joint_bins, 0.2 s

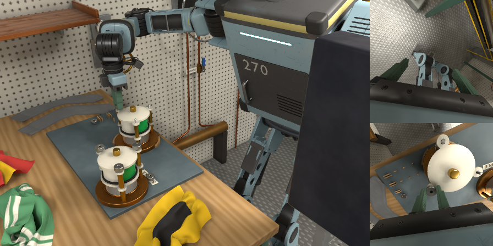R joints 87 72 -67 116 84 -93 -123, 420 -380 948, 0 0 -100, 27 96 0, 24. L joints -25 8 3 137 -156 84 -155, 153 221 708, 8 -29 -95, 37 -88 30, 110. Torso joints 448. Base. Camera 976 542 1487, -59 -63 -51, -72 69 -3

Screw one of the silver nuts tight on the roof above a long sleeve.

128 128 129 128 128 128 217 42 128 128 128 128 128 128 128 255 128 128 128 128
